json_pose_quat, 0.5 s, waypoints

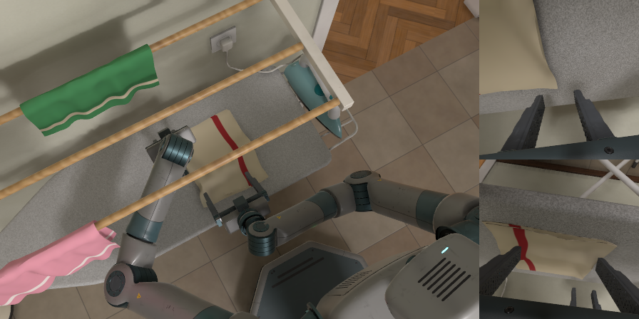R 503 142 920, 74 -2 -67, 2 100 -1, 125. L 719 237 936, 48 2 -88, -4 100 0, 50. Camera 216 263 2295, 24 -13 -96, -48 -88 0
{"right": {"position": [0.503, 0.142, 0.920], "rotation": [0.406, 0.006, 0.914, -0.006], "gripper": 0.125}, "left": {"position": [0.719, 0.237, 0.936], "rotation": [0.247, -0.018, 0.969, 0.005], "gripper": 0.050}}

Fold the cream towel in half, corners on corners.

{"right": {"position": [0.497, 0.122, 0.946], "rotation": [0.413, 0.007, 0.911, -0.004]}, "left": {"position": [0.705, 0.236, 0.961], "rotation": [0.277, -0.018, 0.961, 0.004], "gripper": 0.083}}
